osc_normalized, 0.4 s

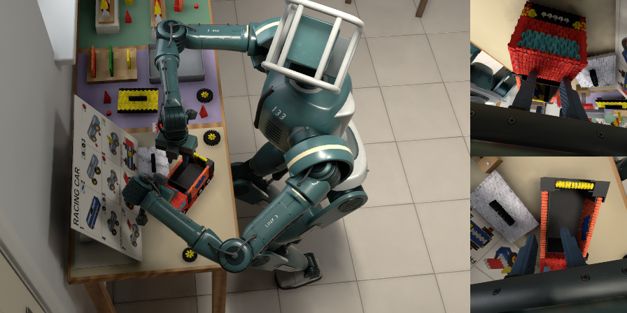R 394 13 127, 0 0 -100, -88 47 0, 34. L 438 91 104, -40 -40 -82, 71 -70 0, 34. Base. Camera 482 970 1673, -14 -51 -85, -98 22 3

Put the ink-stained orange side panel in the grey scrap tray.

[-0.257, 0.255, 0.028, 0.006, -0.001, -0.356, 0.38, 0.000, 0.000, 0.000, 0.000, 0.000, 0.000, 0.38, 0.000, 0.000, 0.000]
